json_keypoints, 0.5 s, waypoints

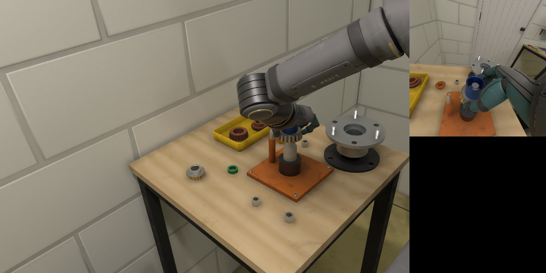R 446 41 121, 46 -28 -84, -51 -86 1, 46, tips 13 8 105, 20 66 105, 5 68 105. Base. Camera 67 562 504, 69 -52 -51, -65 -75 -12
{"arm": {"points": [390.2, 75.0, 222.1, 462.3, 70.0, 120.8, 428.9, 13.0, 121.4], "thumb": [12.9, 8.3, 104.7], "index": [20.2, 66.5, 105.0], "middle": [4.8, 67.6, 105.3]}, "base": [0.0, 0.0, 0.000]}

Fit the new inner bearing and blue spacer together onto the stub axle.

{"arm": {"points": [387.7, 74.8, 183.8, 457.9, 63.2, 83.8, 432.1, 19.0, 83.9], "thumb": [13.9, 31.4, 100.7], "index": [19.1, 54.9, 103.2], "middle": [5.4, 56.1, 102.0]}, "base": [0.0, 0.1, 0.000]}
